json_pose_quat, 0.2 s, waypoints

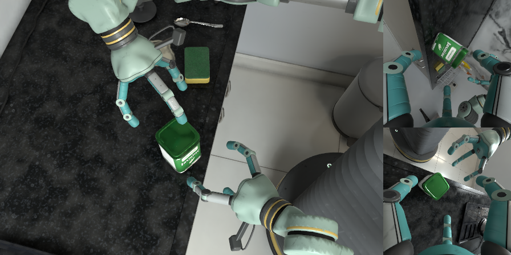R 502 -386 213, -13 63 -76, 81 51 28, 124, tips 0 -70 146, 60 35 147, -60 36 147. L 466 -239 120, 18 -82 -54, 90 -8 42, 110, tips 0 63 147, 54 -32 146, -54 -31 147. Camera 625 -69 880, -20 -35 -92, -86 51 -1
{"right": {"position": [0.502, -0.386, 0.213], "rotation": [0.211, -0.415, -0.843, -0.271], "gripper": 0.124, "thumb": [0.000, -0.070, 0.146], "index": [0.060, 0.035, 0.147], "middle": [-0.060, 0.036, 0.147]}, "left": {"position": [0.466, -0.239, 0.120], "rotation": [0.437, 0.709, 0.518, -0.194], "gripper": 0.110, "thumb": [0.000, 0.063, 0.147], "index": [0.054, -0.032, 0.146], "middle": [-0.054, -0.031, 0.147]}}

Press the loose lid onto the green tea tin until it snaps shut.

{"right": {"position": [0.507, -0.411, 0.233], "rotation": [0.210, -0.415, -0.843, -0.270], "thumb": [0.000, -0.070, 0.147], "middle": [-0.060, 0.035, 0.147]}, "left": {"position": [0.461, -0.219, 0.143], "rotation": [0.435, 0.711, 0.517, -0.195], "index": [0.054, -0.031, 0.146]}}
